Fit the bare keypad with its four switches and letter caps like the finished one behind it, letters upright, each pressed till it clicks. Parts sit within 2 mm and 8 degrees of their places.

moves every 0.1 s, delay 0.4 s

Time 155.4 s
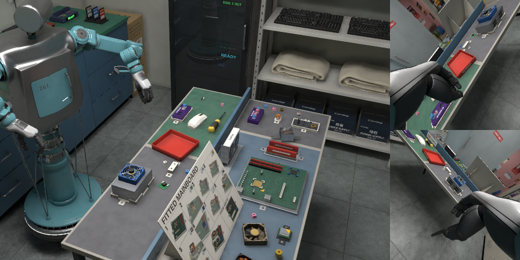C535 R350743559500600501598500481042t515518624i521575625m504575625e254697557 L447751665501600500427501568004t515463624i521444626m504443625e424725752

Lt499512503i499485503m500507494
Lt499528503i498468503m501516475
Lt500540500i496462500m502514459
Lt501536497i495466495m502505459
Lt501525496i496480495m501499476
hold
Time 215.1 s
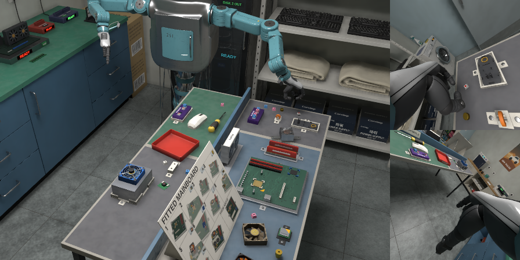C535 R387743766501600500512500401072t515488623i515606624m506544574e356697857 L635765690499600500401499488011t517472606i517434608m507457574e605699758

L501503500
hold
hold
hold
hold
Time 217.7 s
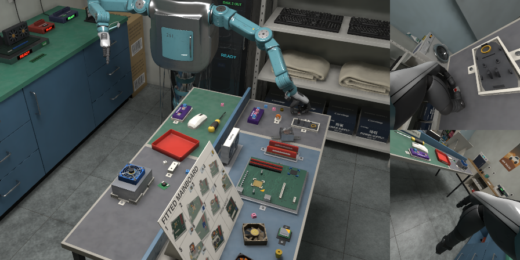C535 R387743766501600500512500401072t515488623i515606624m506544574e356697857 L644785690500600500401500488011t517472606i517434608m507457574e599707752

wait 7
Lt500495501i500505500
hold
Li501505500
Li501505500
Li500505500
Lt500499500i500505500
Lt500497500i500505500
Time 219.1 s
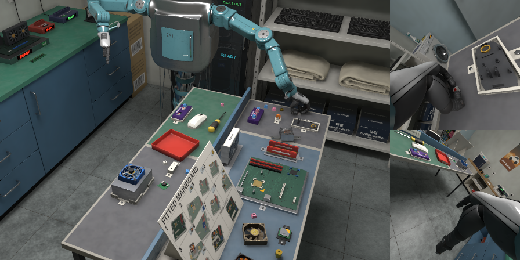C535 R387743766501600500512500401072t515488623i515606624m506544574e356697857 L644785690500600500401500488006t517468607i518438608m507457574e599708752

Lt500500499i500502499
Lt501497497i501503497m500500498
Lt501495496i501505496m500500497
Lm500500497
Lt500494497i501507497m500500497
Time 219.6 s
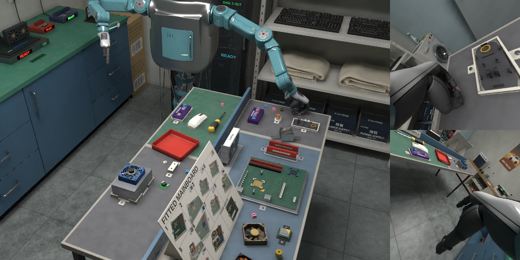C535 R387743766501600500512500401072t515488623i515606624m506544574e356697857 L644785691500600500401500488002t517467608i518443609m507457574e599707752

Lm500500497
Lm500500497
hold
Lm500500497
hold
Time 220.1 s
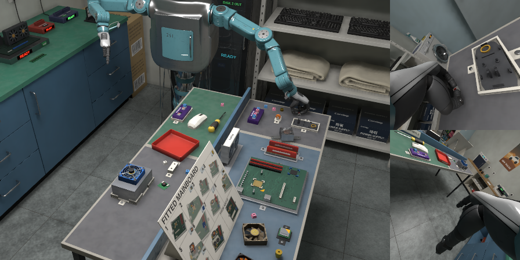C535 R387743766501600500512500401072t515488623i515606624m506544574e356697857 L644785691500600500401500488002t518467607i518443608m507456571e599708752

Lm500500497
L500496500
L500488500m500499497
L495475500500501500500
L485460499500503500500
L473453499500505500500
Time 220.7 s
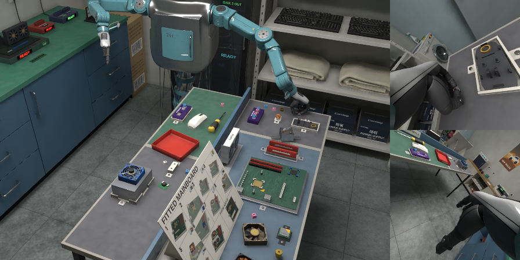C535 R387743766501600500512500401072t515488623i515606624m506544574e356697857 L644785690500600500401500488002t518467607i518443608m507456566e599708752

L460456498500505500500
L450466498500505500500
L444475497501506500500
L440484497501506500500
L437492497501505500500e491496488
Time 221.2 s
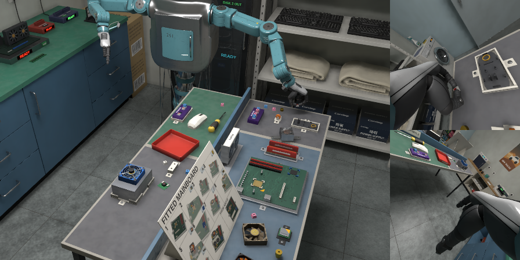C535 R387743766501600500512500401072t515488623i515606624m506544574e356697857 L637770690500600500400500492003t518467607i518443608m507455563e605700759

L436498497501505501500e487496483
L436500497500506501500e484498480
L437501497500506501500e480500477
L437501497501505500500e475500474
L437501497501505500500e472500474
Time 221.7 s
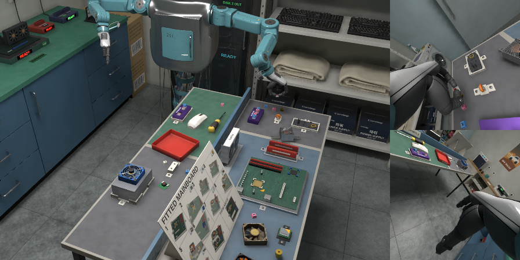C535 R387743766501600500512500401072t515488623i515606624m506544574e356697857 L608758689501600500400501502003t518467607i518443608m507455563e605697758

L437501497500505501500e469501474
L437500498500505501500e467501475
L437501498501506501500e462502475
L438500497501506500500e459502477
L438501497500506500500e456498479
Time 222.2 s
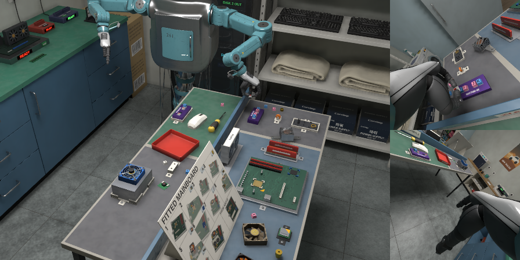C535 R387743766500600500512500401072t515488623i515606624m506544574e356697857 L574758687501600500401501513003t518467607i518443608m507455563e594696746

L437501498500506501500e452495481
L437500497500505501500e449492484
L438501497500505501500e447493488
L438504498500506500500e445499492
L440511498500506500500e445507497
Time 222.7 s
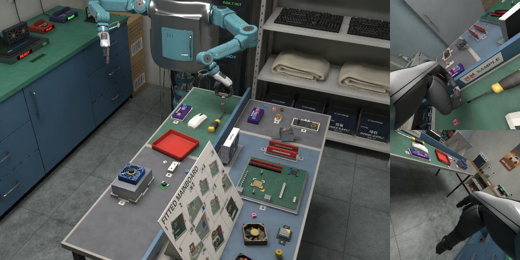C535 R387743766500600500512500401072t515488623i515606624m506544574e356697857 L544758686501600500402501522003t518467607i518443608m507455563e573697733

L444523498500505500500e447516502
L453529498499505501500e452519504
L466529499499504500500
L479523499
L488516500500501501500
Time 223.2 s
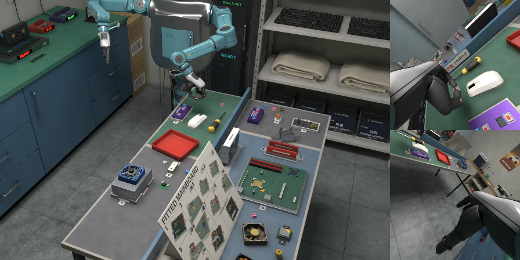C535 R387743766500600500512500401072t515488623i515606624m506544574e356697857 L507760684501600501405500533003t518467607i518443608m507455563e544696727

L493509499
hold
L499501500
hold
hold
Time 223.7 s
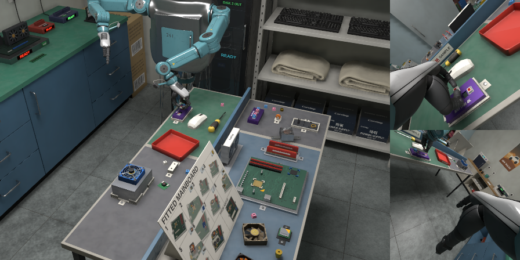C535 R387743766501600500512500401072t515488623i515606624m506544574e356697857 L491773683500600500407500538003t518467607i518443608m507455563e526704730

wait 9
L500505500
L500509500
L500510501
L501508500
L501508500500499501500
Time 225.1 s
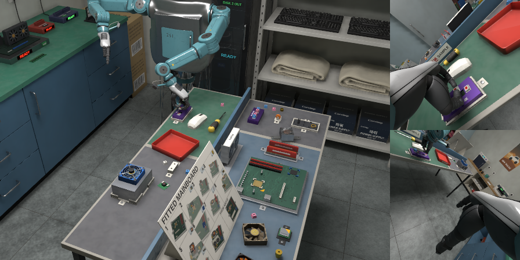C535 R387743766501600500512500401072t515488623i515606624m506544574e356697857 L490774683500600500407500538003t518467607i518443608m507455563e525705730

L500507500501498503500
L500507500501498504500
L501508501501498504500
hold
hold
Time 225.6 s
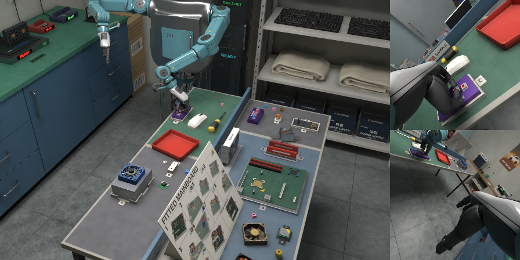C535 R387743766501600500512500401072t515488623i515606624m506544574e356697857 L490778683499600500407499537003t518467607i518443608m507455563e524708731

L500506500501500500500
hold
L500507501t500490495i502510494
L500509501t501487493i503513492
L500511501
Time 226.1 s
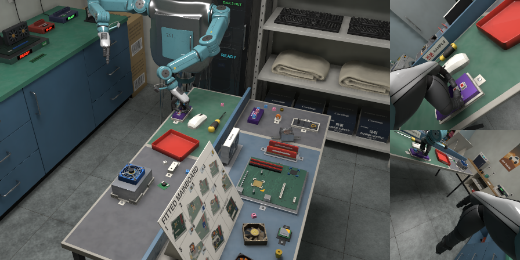C535 R387743766501600500512500401072t515488623i515606624m506544574e356697857 L490779683494600501406495535003t518467607i518443608m507455563e526708731

L500511501i503513494
L501513501
L501514501
L501515502
hold
